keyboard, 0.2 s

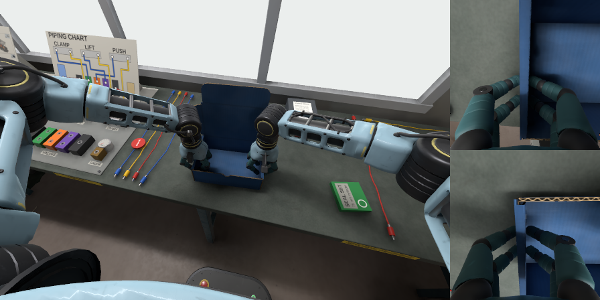R 123 538 345, 2 100 0, -99 2 15, 7, tips 19 -15 129, 19 9 128, -19 9 128, -19 -15 130. L -98 538 361, 0 100 7, 99 1 -14, 7, tips 18 11 128, 19 -12 129, -19 -12 129, -19 11 128. Base. Head 11 52. Camera 579, 0 78 62, 100 0 0

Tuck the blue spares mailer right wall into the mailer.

R> z16 thumb 0 -11 1 index 0 13 1 middle 0 12 1 ring 0 -11 0 L> z15 thumb 0 12 1 index 0 -12 1 middle 0 -12 1 ring 0 12 1
